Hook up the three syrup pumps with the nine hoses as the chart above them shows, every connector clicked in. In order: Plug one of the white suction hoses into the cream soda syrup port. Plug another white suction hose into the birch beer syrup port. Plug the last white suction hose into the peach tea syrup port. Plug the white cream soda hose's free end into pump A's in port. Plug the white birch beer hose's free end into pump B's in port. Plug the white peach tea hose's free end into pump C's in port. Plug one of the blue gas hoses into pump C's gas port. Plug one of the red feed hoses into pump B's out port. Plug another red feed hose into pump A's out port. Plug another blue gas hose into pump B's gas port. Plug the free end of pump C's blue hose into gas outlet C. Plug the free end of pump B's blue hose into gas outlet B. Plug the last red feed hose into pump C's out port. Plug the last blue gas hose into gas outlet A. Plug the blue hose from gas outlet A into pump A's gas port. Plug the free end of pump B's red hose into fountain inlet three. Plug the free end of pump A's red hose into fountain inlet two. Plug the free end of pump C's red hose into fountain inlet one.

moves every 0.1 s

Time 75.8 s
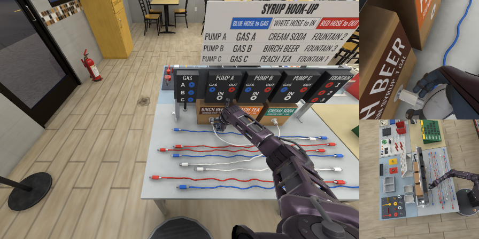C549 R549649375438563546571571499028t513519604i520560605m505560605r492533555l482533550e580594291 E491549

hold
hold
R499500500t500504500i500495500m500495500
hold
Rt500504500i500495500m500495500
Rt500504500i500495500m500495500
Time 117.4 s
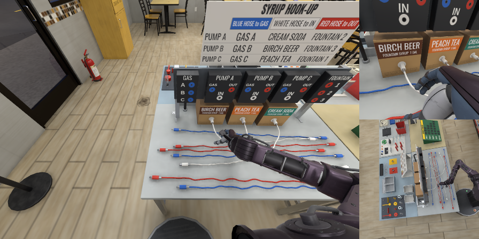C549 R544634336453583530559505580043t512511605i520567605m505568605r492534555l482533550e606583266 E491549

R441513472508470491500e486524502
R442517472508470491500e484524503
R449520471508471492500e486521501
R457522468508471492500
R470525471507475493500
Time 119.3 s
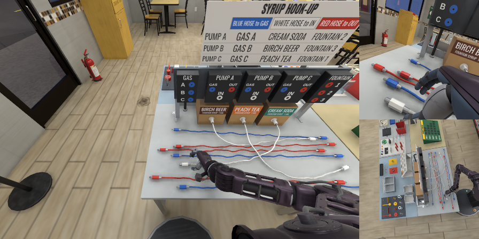C549 R516651317455588515498483598043t512511605i520567605m505568605r492534555l482533550e597598264 E491549

R490516503
R488519503t500505500i500495500m500495500
R490518503t500505500i500494500m500495500
R493515502t500505500i500493500m500495500
R494511501t500505500i500494500m500495500
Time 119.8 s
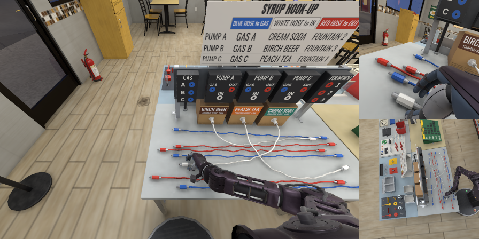C549 R512658319455588514498483598030t513517605i520559606m505560605r492534555l482533550e592604264 E491549

R496506500t500506500i500493500m500495500
Rt500506500i500493500m500495500e499500502
Rt499505500i500493500m500494500
Rt499505500i500493500m500494500
Rt499500499i500499499m500494499
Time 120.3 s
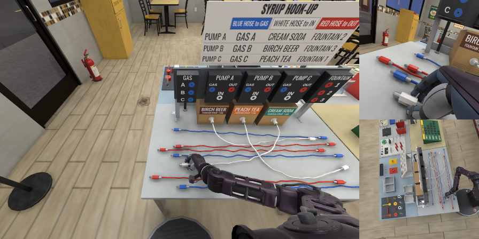C549 R511660319455588515498483598014t514524605i520550607m505551606r492534555l482533550e591605265 E491549

Rm500494499
Rm500495500
Rt499507499i499493499m500499500
Rt500514497i499490498m500497498r500500498l500500498
Rt500521494i498488497m500494496
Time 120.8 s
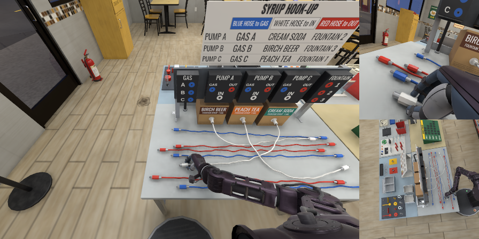C549 R511660319455588515498483598011t514524605i521549606m505548606r492534555l482533550e591605265 E491549

R499494500499501500500i497488496r500500498
R499481501498501501500i497488495m499493496r500500498l501500498
R503466504495503505500t501516495i498489496m499494497r500500498
R510457509488507511500t502514496i499491497m499495497r500500498l501500498
R517457516483511514500t503516495i498491497m500494497r500500498l500500498
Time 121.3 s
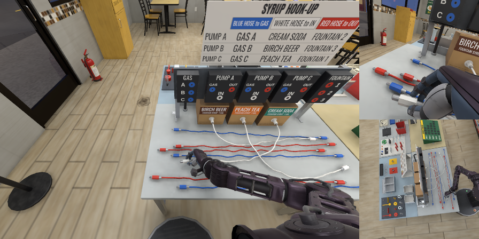C549 R512651320452587512502488599010t512525605i521548606m505548605r492534552l483533547e595599267 E491549

R525461524480514515500t503517494i497490496m500493496r500500498l500500498e522459516
R529466528479516514500t503519493i497489495m500492496r500500498l500500498
R531469530480518514500r500500498
R530472528480519513500l500501499
R529474527481520511500t504519494r499501499l500501499
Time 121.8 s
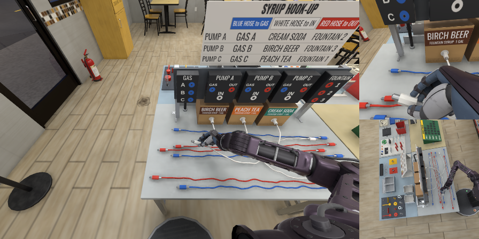C549 R527632333431572500529529591010t513525604i521549606m505548605r492534549l482533544e604581272 E491549

R529474526482521510500
R528476525482522510500
R526478523483523510500r500501499l500501499
R524478523484524510500
R523479522485524510500
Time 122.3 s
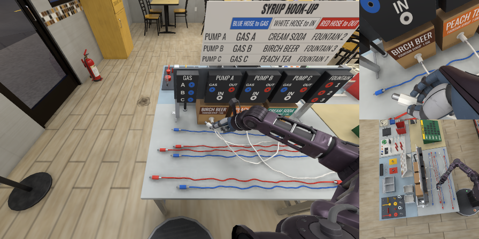C549 R540619346420559509552560561010t513525605i521549606m506548605r491535547l482535543e606574275 E491549

R522480521485524509500
R521482521486524509500
R518484521487525509500
R515487522487526510500
R510492524488526510500
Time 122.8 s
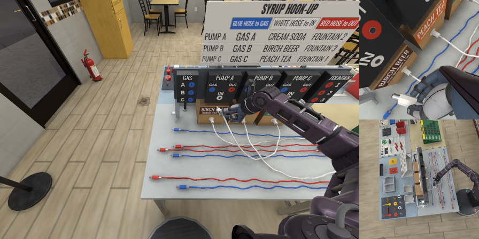C549 R550611357419550529557579523010t513525605i521549606m506548605r492536547l482535543e603572279 E491549

R505497526490522508500
R501501527493517506500
R499501522496511504500t505519493i497489496r500501500
hold
R499499502t504517495i498490497m499494497
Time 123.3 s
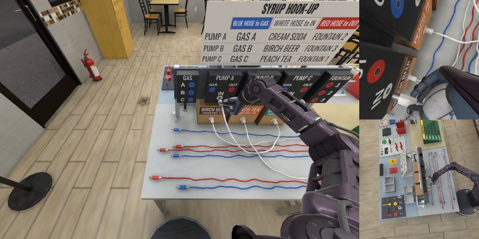C549 R553610370424546546550587495010t514526605i520549606m506548605r492536547l482535543e597575287 E491549

Rt503513496i498490497
Rm499495498
hold
hold
hold
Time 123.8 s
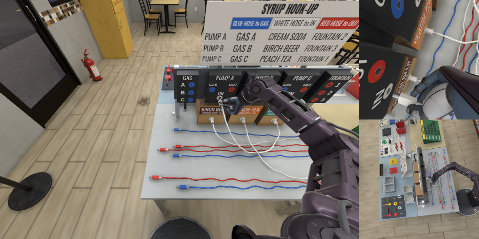C549 R553610370424546546550587495010t514526605i520550606m504548605r492536547l482535543e597575287 E491549

hold
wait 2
R500499501499503500500
R501498503498505500500e499496503
R500498504
R499499504500502500500
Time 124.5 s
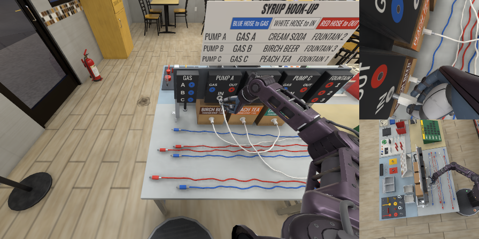C549 R553610371426547549549587492010t514526605i520550606m504548605r492536547l482535543e596574288 E491549

R499500504500501500500
R500499505
R499499506
R499499507t501513496
Rt502514496m500494497
